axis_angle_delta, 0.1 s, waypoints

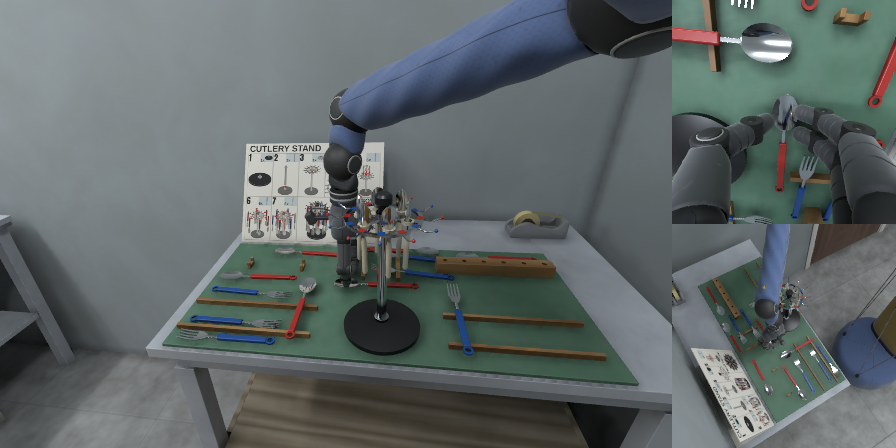R 737 -224 47, 0 0 -100, 100 4 0, 24, tips 0 -24 177, 15 23 178, -15 22 178. Base. Camera 76 -320 504, 88 16 -44, 15 -99 -5

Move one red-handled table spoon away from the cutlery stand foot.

position: 0.3 0.3 -0.5; rotation: 0.57 -0.13 0.81 0.1; gripper: 2.3; thumb: 0.0 0.0 0.0; index: 0.0 -0.1 0.0; middle: 0.0 0.0 0.1
base: 0.0 0.0 0.0
